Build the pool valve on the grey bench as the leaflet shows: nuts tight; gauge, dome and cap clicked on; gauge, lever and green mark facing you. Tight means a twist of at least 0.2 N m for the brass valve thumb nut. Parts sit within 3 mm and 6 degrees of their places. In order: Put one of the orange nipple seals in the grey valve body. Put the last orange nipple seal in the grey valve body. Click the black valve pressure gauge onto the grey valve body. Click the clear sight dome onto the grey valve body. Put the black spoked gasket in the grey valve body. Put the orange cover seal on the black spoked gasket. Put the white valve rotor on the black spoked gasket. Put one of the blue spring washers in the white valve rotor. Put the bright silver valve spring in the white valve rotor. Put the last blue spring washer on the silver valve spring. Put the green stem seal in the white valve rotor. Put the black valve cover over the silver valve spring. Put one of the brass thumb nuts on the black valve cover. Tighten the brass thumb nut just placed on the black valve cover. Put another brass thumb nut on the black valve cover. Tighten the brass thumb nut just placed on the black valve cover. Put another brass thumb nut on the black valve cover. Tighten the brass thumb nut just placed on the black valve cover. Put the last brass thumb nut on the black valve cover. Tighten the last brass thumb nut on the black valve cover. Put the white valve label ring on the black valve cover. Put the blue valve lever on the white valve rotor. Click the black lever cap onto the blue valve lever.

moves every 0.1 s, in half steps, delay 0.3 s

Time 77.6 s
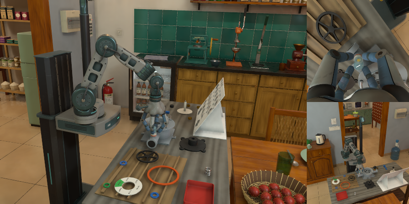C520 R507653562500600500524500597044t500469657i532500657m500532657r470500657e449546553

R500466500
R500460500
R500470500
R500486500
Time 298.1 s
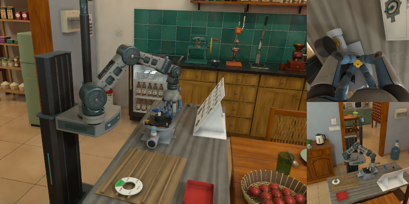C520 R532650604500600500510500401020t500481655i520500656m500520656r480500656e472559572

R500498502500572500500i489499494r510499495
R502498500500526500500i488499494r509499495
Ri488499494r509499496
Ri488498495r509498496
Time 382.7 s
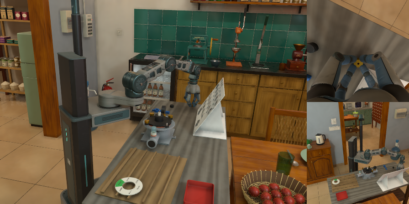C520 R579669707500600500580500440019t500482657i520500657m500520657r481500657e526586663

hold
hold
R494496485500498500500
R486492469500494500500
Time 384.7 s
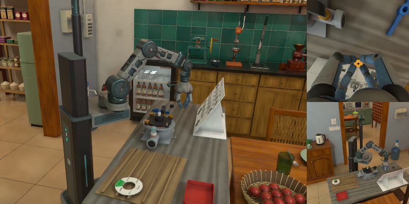C520 R554650645501600500563499577019t500482657i520500657m500520657r481500657e493557616

R461474402500416500500
R461476402498418501500
R461478402498422501500
R460476405498426501500e448490468
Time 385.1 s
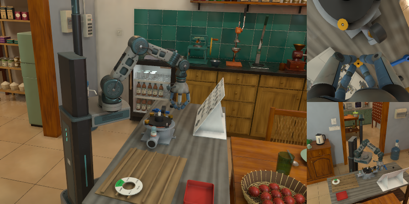C520 R546646627500600500513500599019t500482657i520500657m500520657r481500657e481551605

R459478403500430500500m501477487e451496469
R462480404500434500500
R464484408498444501500
R466490415498454501500
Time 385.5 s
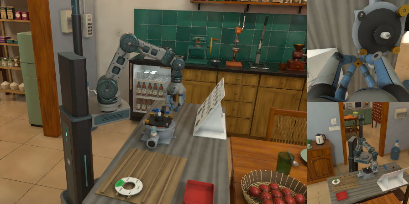C520 R536640603500600500449500586019t500482657i520500657m500520657r481500657e470547596

R470498430500466500500
R500500500500500500500
hold
hold
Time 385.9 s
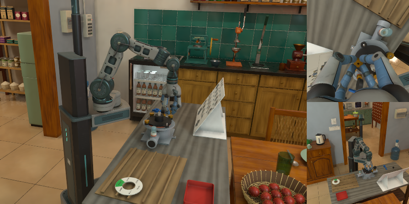C520 R528637584500600500419500558019t500482657i520500657m500520657r481500657e461546591

hold
hold
R500500500
R495502491
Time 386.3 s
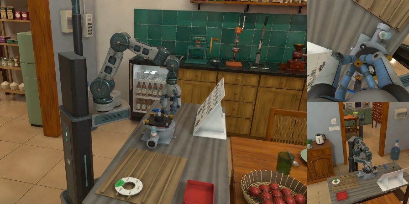C520 R529637584500600500418500558019t500482657i520500657m500520657r481500657e461546591

R489506478
R489508469
R488510468
R489508474
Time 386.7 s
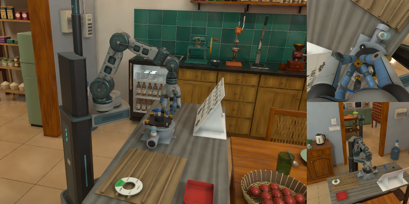C520 R528637583500600500418500558019t500482657i520500657m500520657r481500657e461546591

R491504482
hold
R499500498
hold
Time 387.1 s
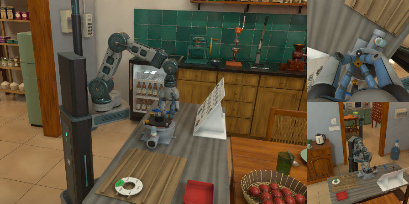C520 R525639577500600501419500558019t500482657i520500657m500520657r481500657e460546589

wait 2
R500504500
R501510502497500499500
R501520502
R501526502
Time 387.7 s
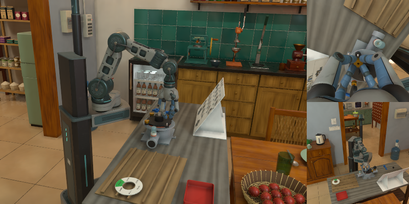C520 R525639576500600500418500558019t500482657i520500657m500520657r481500657e460546589

R500526500
R500522500t500513494m501477487
R500516500m501477487
R500510500m501477487
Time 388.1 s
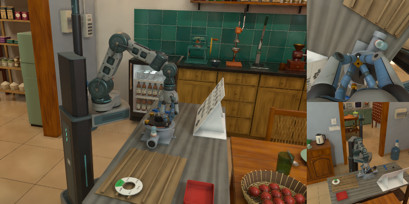C520 R525643576500600499418501558019t500482657i520500657m500520657r481500657e461547589

R500508500m501477487
R500506500m501477487
Rm501477487
Rm501477487
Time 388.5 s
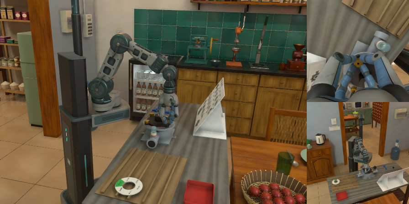C520 R525647576500600499418500558019t500482657i520500657m500520657r481500657e463547588

R498500501m501477487
Rm501477487
Rm501477487
R500502500500496500500t500511495i480500490m502479489r518500491
R500506500500488500500t500510495i482500490m502481490r516500492e507492500
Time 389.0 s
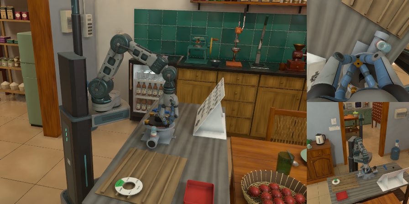C520 R525647576500600499418501558019t500482657i520500657m500520657r481500657e463547588

R500510500500480500500i483500491m502482490r515500492
R503512501500478500500t500509496i484500492m502482491r515500493
R500508500500510500500m502483491r514500493
R500504500500566500500i485500492m502483492
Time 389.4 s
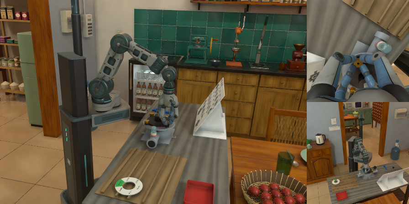C520 R525648576500600499416501555019t500482657i519500657m500520657r481500657e463547588

R500504500500606500500m502484492
R500504500500622500500t500508496m502484492r513500493
R500504500500624500500m502484492
R501502502500624500500i485500493m502484492
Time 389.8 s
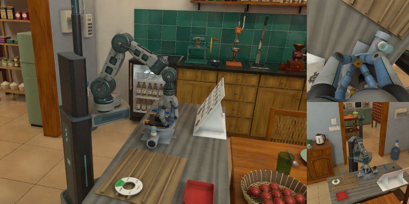C520 R525649576500600499423501564019t500482657i520500657m500520657r481500657e465547588

R501502502500624500500m502484492r513500494e502504499
R501502502501624502500i486500493m502484492
R501502502500622500500m502485493
R503502501500622500500m502485492
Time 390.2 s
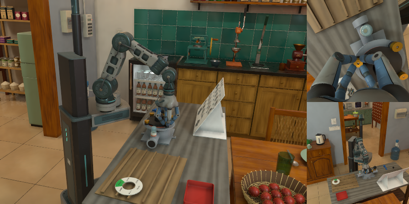C520 R525649576500600499501501600020t500482657i520500657m500520657r481500657e465546589

R503502501500622500500m502485493
R503502501500624500500m502485493
R503502501500624500500m502485493e499502498
R503502501499622498500m502485493
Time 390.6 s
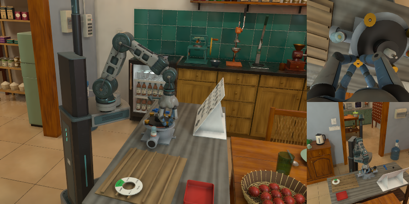C520 R525649576499600500579501561020t500482657i520500657m500520657r481500657e465546588

R503502501499622498500m502485493
R504502500500622500500m502485493
R503502498502622499500m502485493
R503500498501622497500i486499493m502485493r513499494
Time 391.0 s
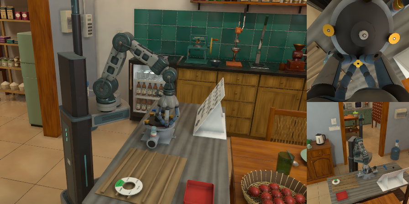C520 R525649576499600500597501476020t500481657i520500657m500520657r481500657e466546588

R503500498499622498500i486499493m502485493r513499494e498502501
R503500498500622500500i486499493m502485493r513499494
R503500498500622500500i486499493m502485493r513499494
R503500498500622500500i486499493m502485493r513499494
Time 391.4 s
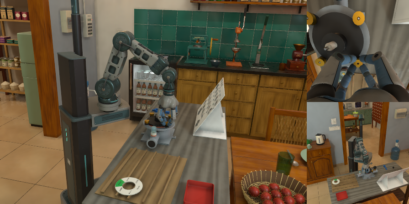C520 R525650576500600501542501409020t500481657i520500657m500520657r481500657e466545589

R502500499499624498500i486499493m502485492r513499493
R502500499499624498500i486499493m502485492r513499493e498498501
R502500499500622500500i486499493m502485492r513499493
R501500497500620500500i486499493m502485492r513499493
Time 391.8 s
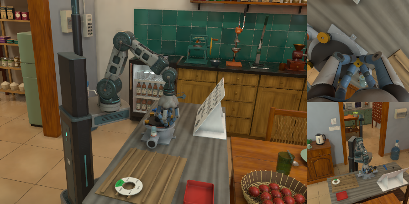C520 R525650576500600501456500410020t500482657i519500657m500520657r481500657e467544589

R502500499498594501500i486499493m502485493r513499494
R500500500498548501500i486499493m502485493r513499494
R500500500500514500500i486499493m502484493r513499494
Ri486499493m502484492r513499494
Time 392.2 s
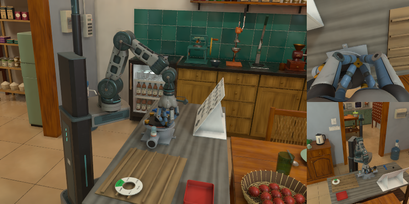C520 R525650576500600500405501468020t500482657i519500657m500520657r481500657e467544590

Ri486499493m502484492r513499494
Rt500506497i490499495m501488494r510499495
R500500500500498500500t500502499i496500498m500496498r503500498
R500500500500488500500t500499500i501500500m500501500r499500500
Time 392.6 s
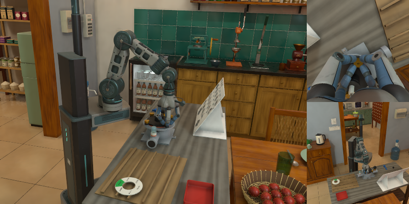C520 R525650576500600500400500500020t500482657i519500657m500520657r481500657e467543590

R499500498500446500500t500497500i503500500m500503500r497500500
R499500498500404500500t500495500i505500500m500505500r495500500
R500500500500384500500t500490500i509500500m500508500r492500500e493506492
R500500500500380500500i506500500m500506500r491500500
R500500500500378500500t500495500r495500500
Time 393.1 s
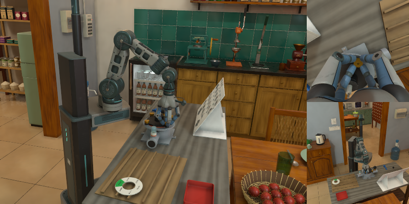C520 R525650576500600500401500483024t500480657i521500657m500522657r479500657e467544590

R501500502500378500500m500501500r499500500
R501500502500378500500
R499500498502378499500
R500500500500380500500
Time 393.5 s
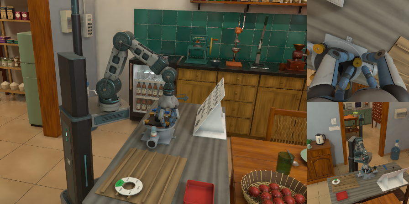C520 R525649576500600500449500414039t500471657i528500657m500529657r470500657e466544589

R500500500500380500500e495506496
R501500502500378500500
R500500500500378500500
R500500500500380500500
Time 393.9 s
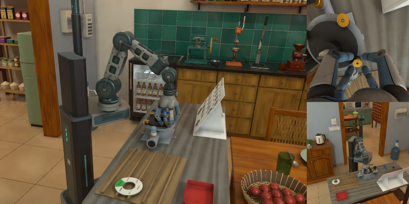C520 R525650576500600501525500403040t500471657i528500657m500529657r471500657e466545589

R500500500500380500500
R500500500500380500500
R500500500498378501500
R501500502498378501500e497506499
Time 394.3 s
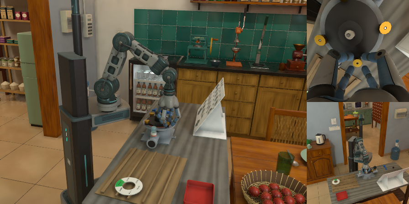C520 R525650576500600500591500459040t500471657i528500657m500529657r471500657e466545588

R500500500500380500500
R497500499500380500500
R501500502500378500500
R501500502500378500500
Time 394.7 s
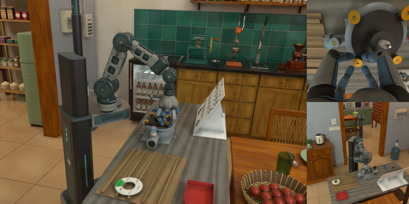C520 R525650576500600500584500555040t500471657i528500657m500529657r471500657e466546588

R500498500500380500500
R500500500500380500500e493506500
R500500500499380498500
R499500498499378498500
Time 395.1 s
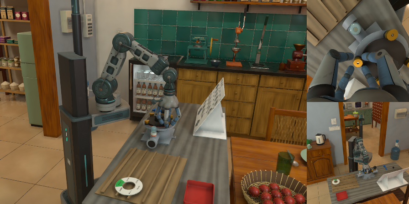C520 R525650576499600500510500600040t500471657i528500657m500529657r471500657e466546588

R500500500500386500500
R501500502500428500500
R500500500500474500500
hold
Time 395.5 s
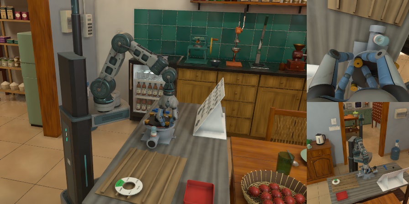C520 R525650576500600500429501570040t500471657i528500657m500529657r471500657e465547588

R500500500
hold
Rt500510500i490500500m500488500r511500500
hold
